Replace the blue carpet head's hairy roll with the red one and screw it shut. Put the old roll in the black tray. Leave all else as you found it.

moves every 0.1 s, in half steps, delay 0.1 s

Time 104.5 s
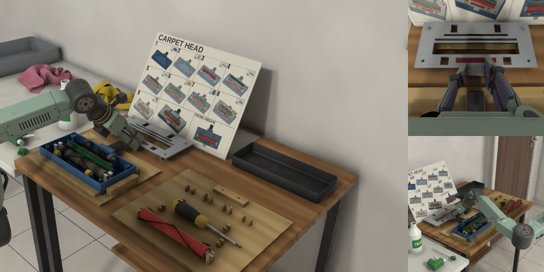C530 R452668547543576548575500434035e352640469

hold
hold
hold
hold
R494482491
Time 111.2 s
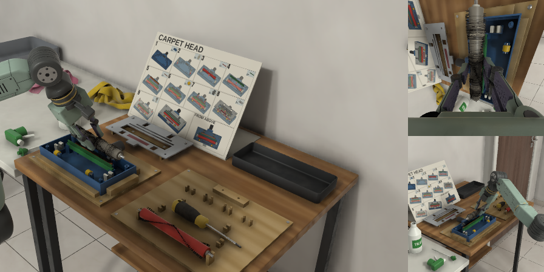C530 R437646509529590533441544433031e341616460

R624500478
R626500478
R622500479
R623500480e608482553
R622498479
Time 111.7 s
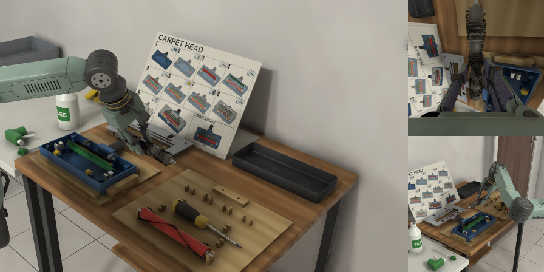C530 R467646504529590533440544432031e362608474

R624500478
R624500478
R625498480
R623498480
R623500482
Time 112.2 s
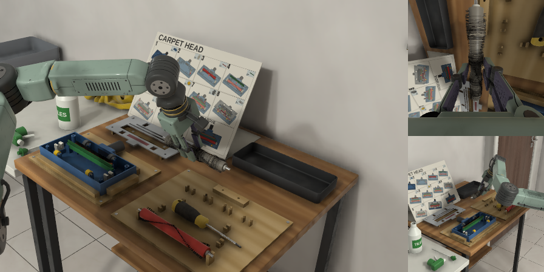C530 R501646498529590533440543432031e394603483

R626500494
R623500511
R620500530
R613500546
R606500560
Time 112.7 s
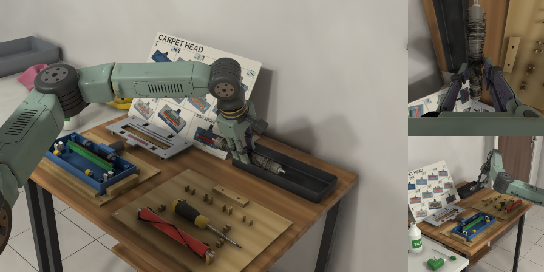C530 R537646500528590532440543432031e433604479

R597504568
R575516559
R553528545
R529534530
R512536516
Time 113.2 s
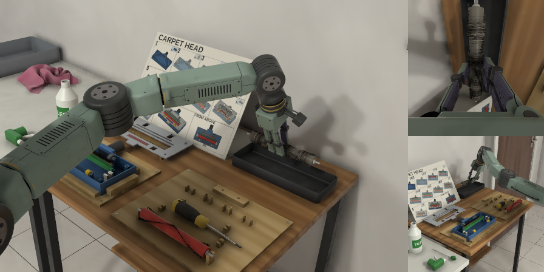C530 R557649513529590532440543432031e453608470

R500522508
hold
hold
hold
hold
R504516499500498500500
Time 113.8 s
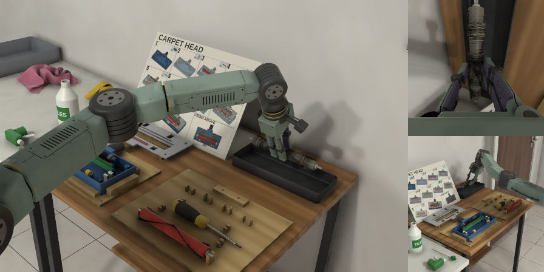C530 R559654515529590533441544433031e455611470

R508532500500496500500
R510542500500496500500
R504538501500496500500
R502534500
R500524500
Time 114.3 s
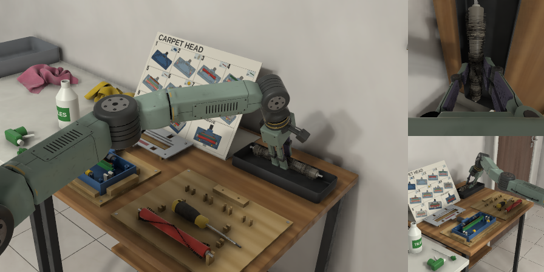C530 R560662515528590534443544431031e457615469

R500518500
R500514500
R500510500
hold
hold
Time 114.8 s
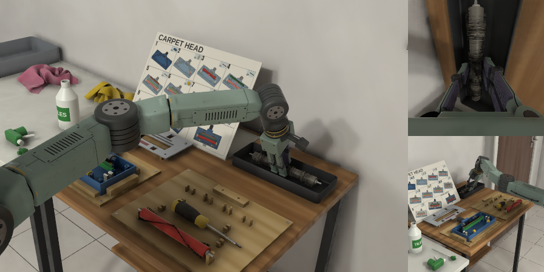C530 R560666515528590534443544431031e456617470

hold
R500498500500500500514
hold
hold
hold
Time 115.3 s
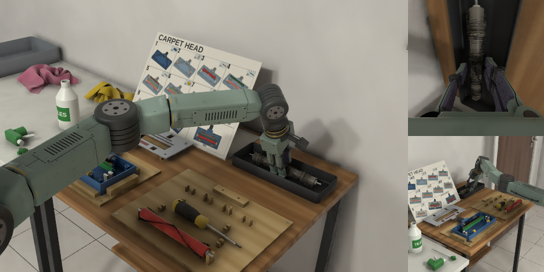C530 R560666515528590534443544431041e456617470

hold
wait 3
R495480495
R489458488
R483442481
R477438472
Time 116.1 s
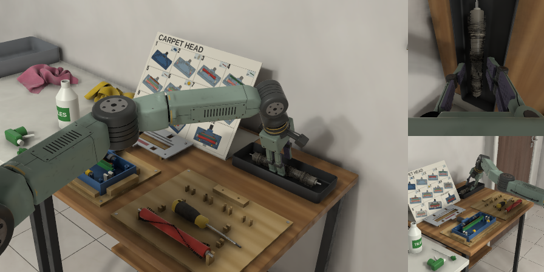C530 R559660513528590534443544431045e454612471

R464442457
R448454442e441474528
R433468431e427476531
R423480423e420474528
R416490419e421478524
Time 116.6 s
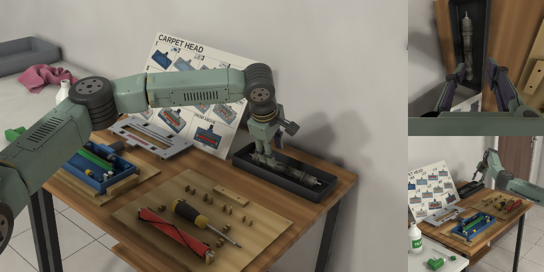C530 R548648501529590534443545431045e441606477

R411496414498502502500
R409498414
R406498411
R406498412
R407498414
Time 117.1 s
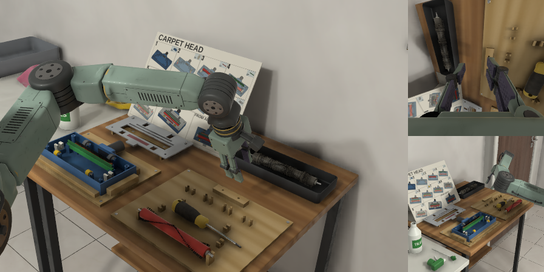C530 R524646478529589534442545432045e420600481

R406498412498502500500e441492503
R406498412
R406498412497502503500
R408498412
R414500417
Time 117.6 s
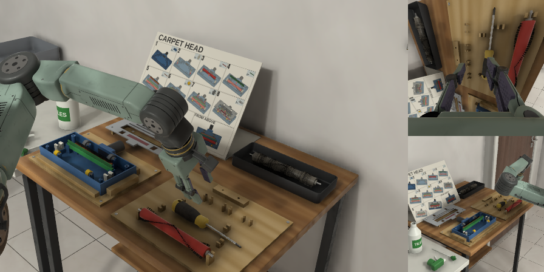C530 R497645453530589534441545433045e402595481

R422504427498500502500
R446522453
R472540476
R492546494
R505536505
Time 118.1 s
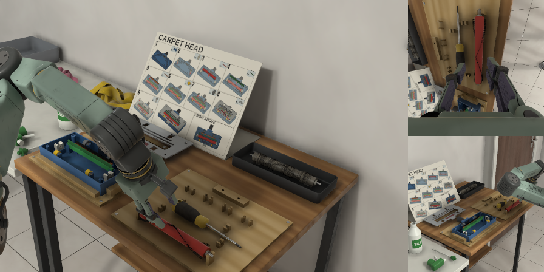C530 R482650440529590534441545433045e398594481

R506520507
R502506502
hold
hold
hold
R508516506
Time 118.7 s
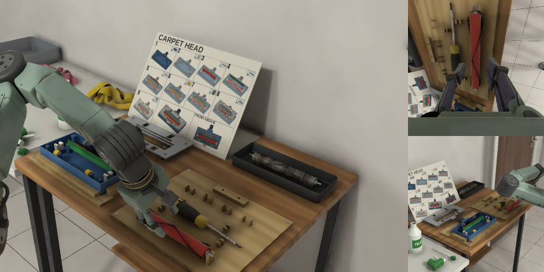C530 R483655440529590533441544432045e399596481

R515534511
R515538513
R511530512
R508524508
R506518507
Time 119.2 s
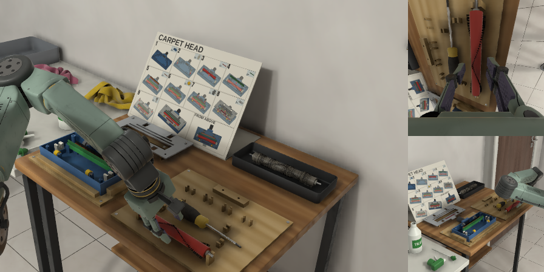C530 R486662443529590533441544432045e401599482

R503510503
hold
hold
R500500500500500500480
hold
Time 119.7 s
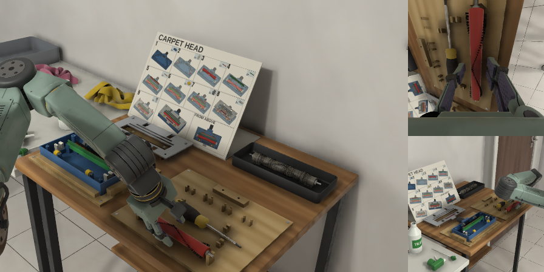C530 R487664444529590533441544432045e401600483

hold
hold
hold
hold
R500500500500500500493
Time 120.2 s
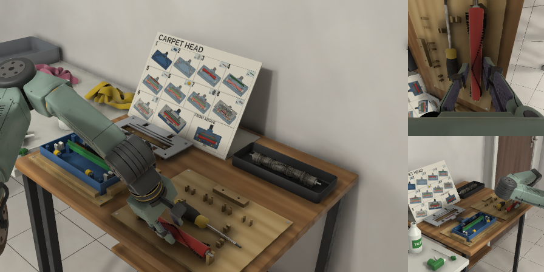C530 R487664444529590533441544432030e401600483

R500500500500500500504
R500498500
R500488500
R500476500
R500464500e495492497
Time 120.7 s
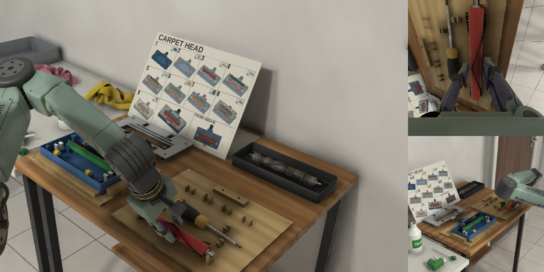C530 R487663444529590533441544432029e401600483

R500456500
R500456500
R500462500
R500478500
hold
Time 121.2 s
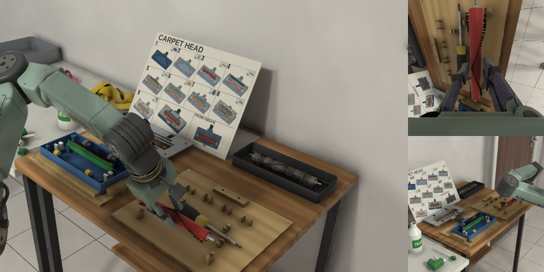C530 R487652444529590533441544432029e400596481

hold
hold
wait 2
R487488513
R469478527
R451472546
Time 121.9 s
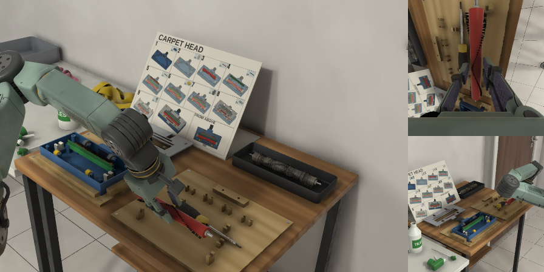C530 R485650445529590533441544432029e398596481

R436474564
R423484579500500502500
R417494586503500503500
R414498591
R414500591e391562453
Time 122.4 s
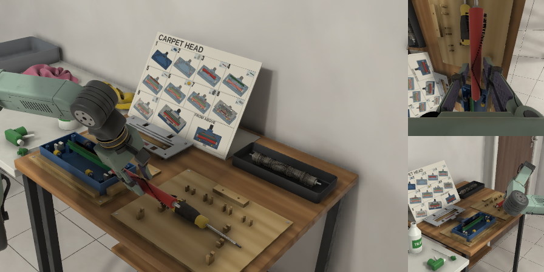C530 R466646465528590533440544433029e369605477

R416500591502500502500
R414500593503500503500
R416500591
R416500591503498503500
R416500591
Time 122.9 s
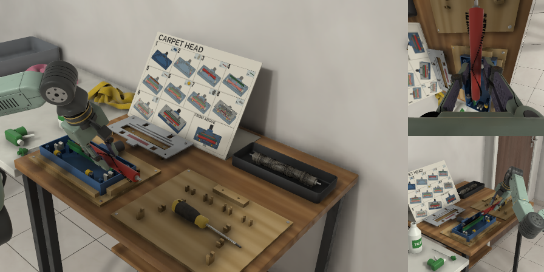C530 R441646491527590534439544434029e340622460

R416500591503500503500
R426502580
R437508567
R457520547502498502500
R478532528
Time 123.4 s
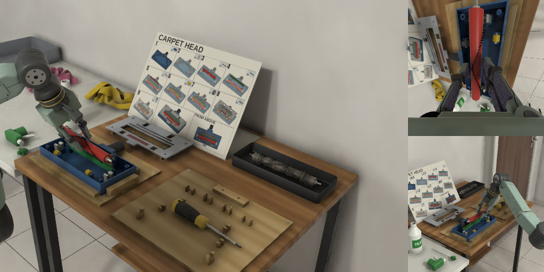C530 R423648511526590535439543434029e333629451

R490538512502500502500
R497534505
R500520500
hold
hold
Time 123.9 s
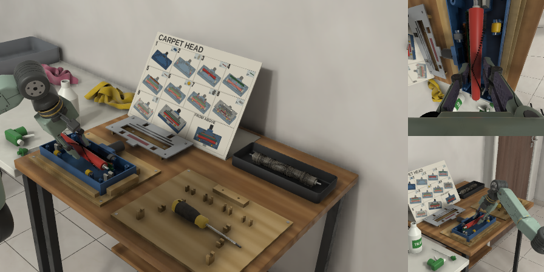C530 R421655512525590536438544435029e332633450

hold
R500500500
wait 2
R502504500
R502510500
R502512500
R500512500
R500510500
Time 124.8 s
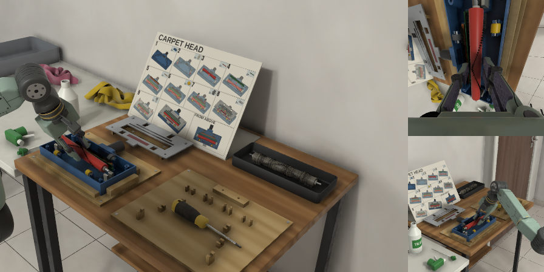C530 R422657512525590536438544434029e332634450

R500510500
R500508500e502512502
R502508498
R502508498
R502508498
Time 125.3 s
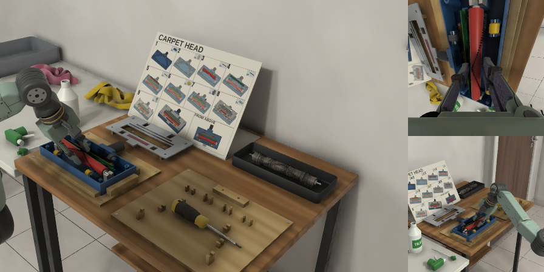C530 R422660512525590536438544434029e332636450

R500508500
R500508500
R498508500497500497500
R498508502497500495500
R498508502495500495500
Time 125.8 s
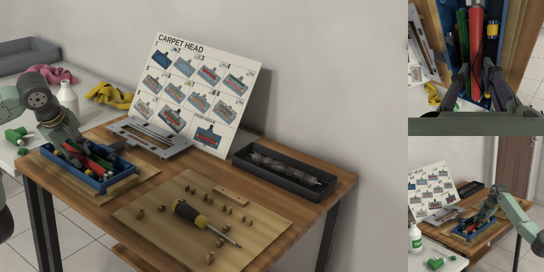C530 R422662512526590535439544434029e332639449

R500508500495500495500
hold
hold
R500502500500500500510
R500502500500500500505
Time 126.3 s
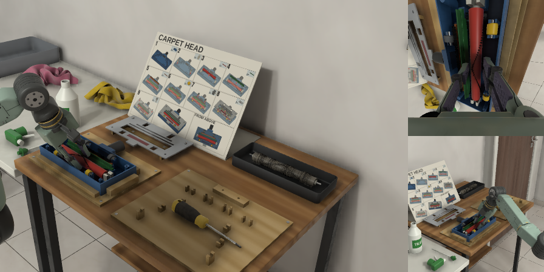C530 R422663512529590533440544433029e332640448

hold
R497490497
R492476492
R489464488
R487462487
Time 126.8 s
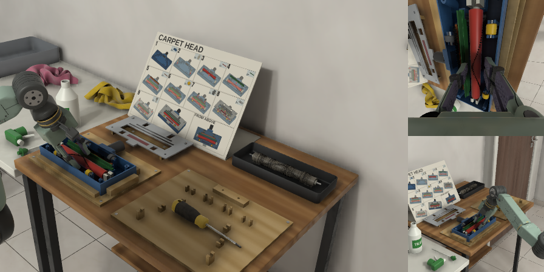C530 R421661512529590533440544433035e331639448

R487464487
R489468488
R494478491
hold
hold
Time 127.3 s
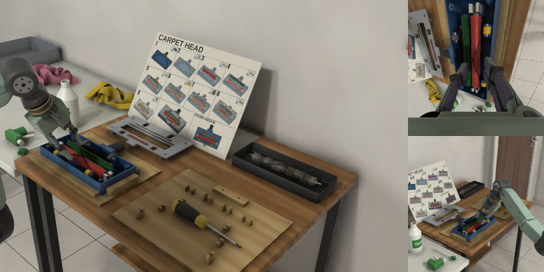C530 R418652508529590533440544433035e329634446

hold
hold
R514488515500500500515
R528478533500498500500
R539476545497490495500
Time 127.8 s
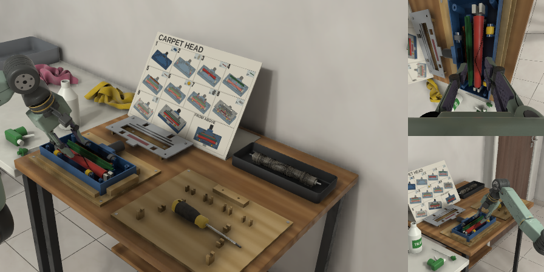C530 R421650511529590533441544432042e332632450

R544482548493480487500
R541492544489466480500
R535502539488456474500
R535508539485448471500
R538510541484444467500
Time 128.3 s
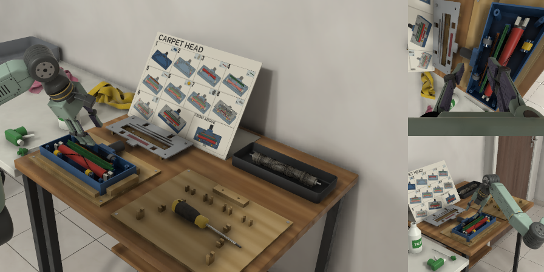C530 R430648522534588533469544416050e338631458

R538512543482442467500
R536512543482444467500e528530522
R538512543484444467500e530532522
R538512543484442465500
R538510541484444467500
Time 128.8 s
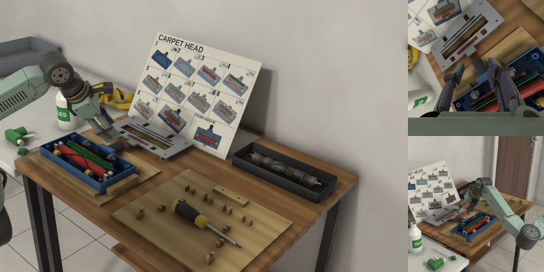C530 R440651533541582539529529409050e345637464

R535510539485448471500
R530508534486454474500
R525508529488460476500
R520512524492470481500
R517520521493478487500
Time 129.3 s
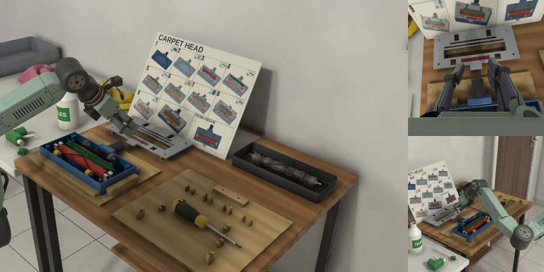C530 R449654543543577546569505428050e353642469

R513530513496488493500
R508534508
R503522505502498500500
hold
R500500498500500500500
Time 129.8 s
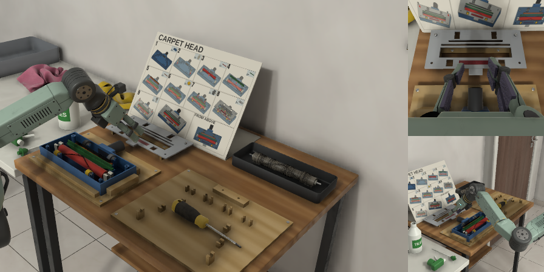C530 R451660546543576548575500434050e355647470

hold
R500500500
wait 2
R500512502
R501526504
R503530505
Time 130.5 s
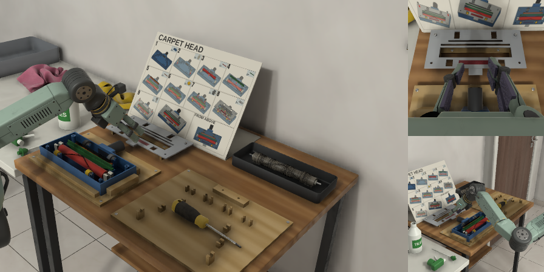C530 R451661546543577548575500434050e355647469

R503526505
R503520503
R500516502
R500508502
hold
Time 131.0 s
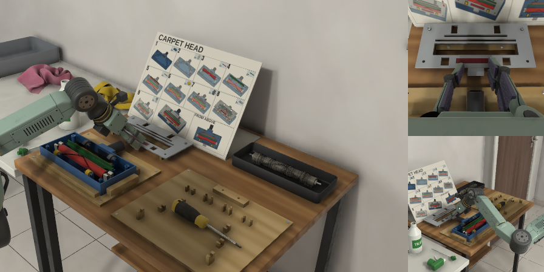C530 R452668547543577548575500434050e356651469

R500500500
hold
R500500500500500500460
R500500500500500500460
R500500500500500500460
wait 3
R500500500500500500460
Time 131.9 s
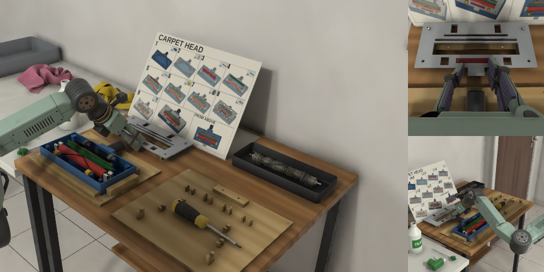C530 R452668547543577548575500434043e356651469

R500500500500500500461
hold
hold
hold
hold
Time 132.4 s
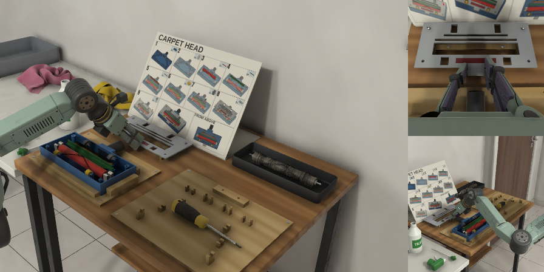C530 R452668547543577548575500434035e356651469

hold
R500490500
R500480500
R500474500
R500478500
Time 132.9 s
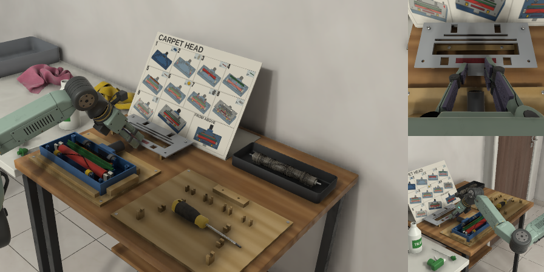C530 R452666547543577548575500434035e356650469

R500486500
hold
hold
hold
R497478497
